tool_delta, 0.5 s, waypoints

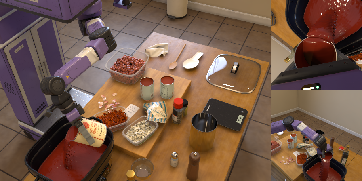R -242 1049 832, 42 88 -24, -36 40 84, 101. Camera 1329, -3 69 72, 100 4 0

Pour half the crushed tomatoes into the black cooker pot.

R500501500504491503490
